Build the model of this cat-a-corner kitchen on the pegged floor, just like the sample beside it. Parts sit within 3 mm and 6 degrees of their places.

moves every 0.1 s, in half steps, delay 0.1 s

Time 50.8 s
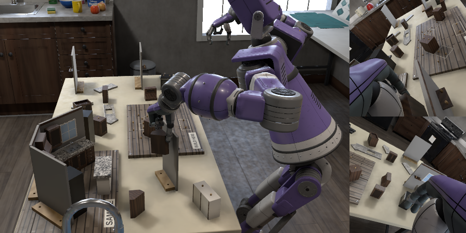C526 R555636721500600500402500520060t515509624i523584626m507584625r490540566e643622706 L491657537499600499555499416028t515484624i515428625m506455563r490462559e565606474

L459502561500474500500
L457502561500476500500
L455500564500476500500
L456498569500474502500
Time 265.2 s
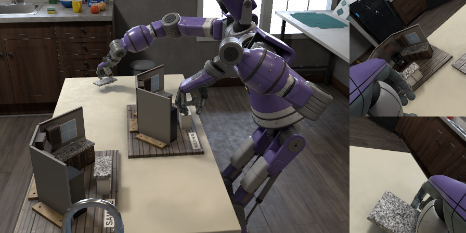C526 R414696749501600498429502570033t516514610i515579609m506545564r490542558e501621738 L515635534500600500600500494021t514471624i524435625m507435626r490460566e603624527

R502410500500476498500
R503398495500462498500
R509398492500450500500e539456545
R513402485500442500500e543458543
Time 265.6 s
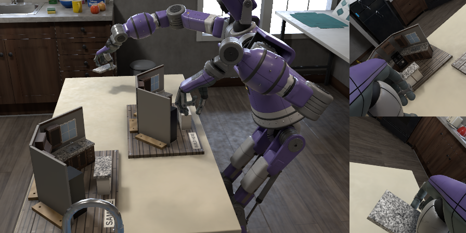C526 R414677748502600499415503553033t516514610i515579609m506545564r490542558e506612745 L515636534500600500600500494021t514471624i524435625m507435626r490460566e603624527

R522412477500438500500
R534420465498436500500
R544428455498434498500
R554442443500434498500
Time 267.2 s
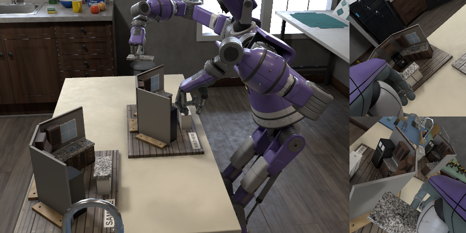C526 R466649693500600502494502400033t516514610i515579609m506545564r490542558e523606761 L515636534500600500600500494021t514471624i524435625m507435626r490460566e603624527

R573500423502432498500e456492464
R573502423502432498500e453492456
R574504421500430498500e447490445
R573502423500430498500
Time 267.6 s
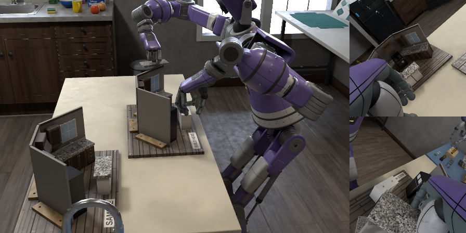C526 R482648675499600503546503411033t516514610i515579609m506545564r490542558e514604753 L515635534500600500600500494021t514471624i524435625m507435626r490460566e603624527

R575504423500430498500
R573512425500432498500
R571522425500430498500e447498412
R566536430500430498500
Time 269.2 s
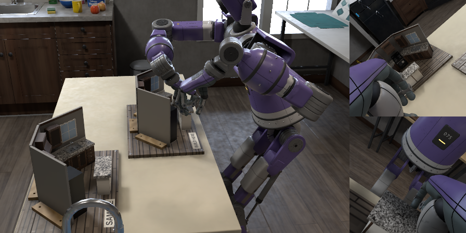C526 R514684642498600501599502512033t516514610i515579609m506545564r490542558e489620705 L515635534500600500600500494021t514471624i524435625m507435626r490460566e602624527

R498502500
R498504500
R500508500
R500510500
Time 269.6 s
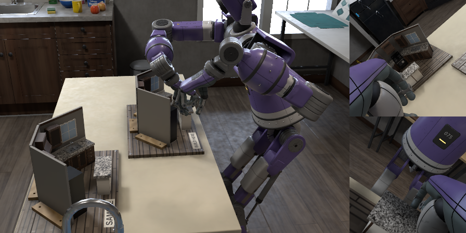C526 R514684642498600501599502512033t516514610i515579609m506545564r490542558e489620705 L515636534500600500600500494021t514471624i524435625m507435626r490460566e602624527

R500510500
R500510500
hold
hold
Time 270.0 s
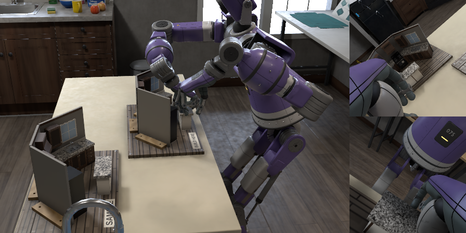C526 R514687642498600501599502512033t516514610i515579609m506545564r490542558e489621705 L515636534500600500600500494021t514471624i524435625m507435626r490460566e602624527

hold
R500498500t499502500i500498500
R500494500t500501500i500499500
R500492500t500499502i500501502
R500492500t500498503i500502503
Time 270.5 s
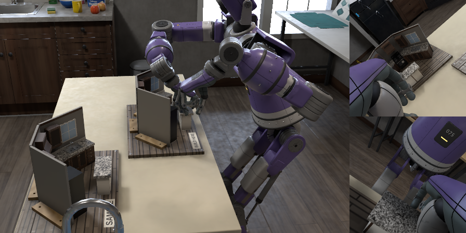C526 R514686642498600501599502512034t515513610i515579610m506545564r490542558e489621705 L515636534500600500600500494021t514471624i524435625m507435626r490460566e602624527

R500486500t500498504i500502504
R500478500t500498504i500503505m500500501
R499462504500504500500t500496507i500502508m500499505r500499504e501474506
R498448511500510500500i500504507m500499507r500499505e502466522
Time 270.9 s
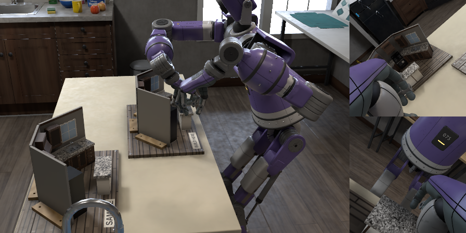C526 R514682642498600501599502512038t515511615i515583615m506545565r490542558e489620706 L515636534500600500600500494021t514471624i524435625m507435626r490460566e602624527

R494438520500530500500i500504505m500499507r500499506e507464549
R493440528500550498500t500499501m500500505r500499505e516468574
R491442536500562498500m500500503e526470593
R489444539500568498500t500498501e535470599
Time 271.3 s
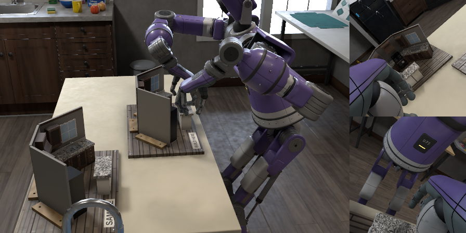C526 R512669647498600501599502484043t515508620i515588622m506543573r490540565e491612716 L515635534500600500600500494021t514471624i524435625m507435626r490460566e603624527

R489442541500570498500m500500501r500500501e546466601
R489444541500568500500
R488446543500570500500
R490446543498568498500
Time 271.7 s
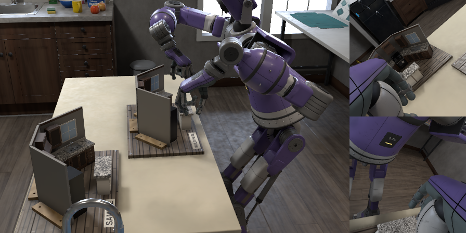C526 R510656656499600502577502436045t515506621i515588622m506543574r490540566e501605737 L515636534500600500600500494021t514471624i524435625m507435626r490460566e603624527

R488444545498568498500
R488448545500568500500e577480571
R488448545500568500500e577486563
R489448547500568500500e578494556
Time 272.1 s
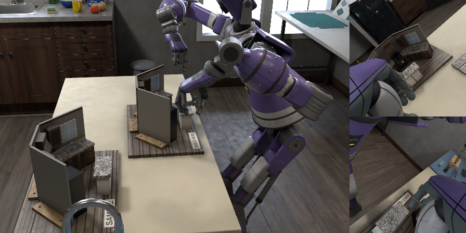C526 R508644666500600500535500406045t515506621i515588622m506543574r490540566e517601755 L515636534500600500600500494021t514471624i524435625m507435626r490460566e603624527

R489450547500564500500
R488458545500556500500
R491478538500536500500
R493494530500520500500
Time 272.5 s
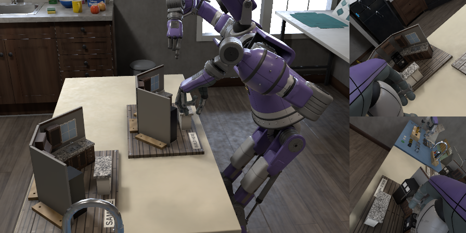C526 R505634676500600499491499400045t515506621i515588622m506543574r490540566e533602766 L515635534500600500600500494021t514471624i524435625m507435626r490460566e603624527

R495500515
hold
hold
R500502500
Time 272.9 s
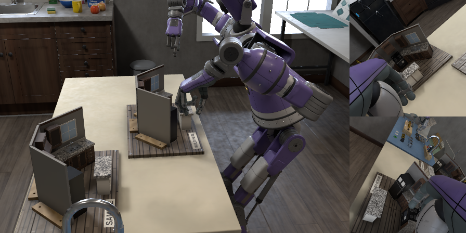C526 R504634679500600500485500401045t515506621i515588622m506543574r490540566e537604768 L515635534500600500600500494021t514471624i524435625m507435626r490460566e602624527

hold
hold
hold
hold
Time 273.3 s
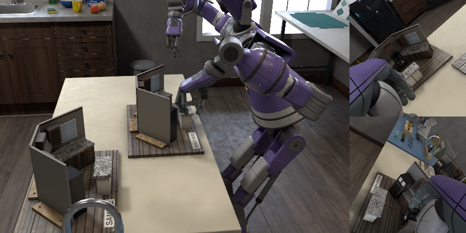C526 R504635679500600500485500401045t515506621i515588622m506543574r490540566e537604768 L515635534500600500600500494021t514471624i524435625m507435626r490460566e602624527

hold
hold
hold
hold
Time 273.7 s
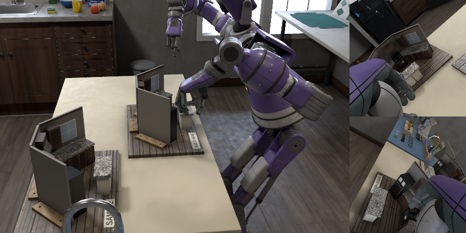C526 R504635679500600500485500401045t515506621i515588622m506543574r490540566e537604768 L515635534500600500600500494021t514471624i524435625m507435626r490460566e602624527

done
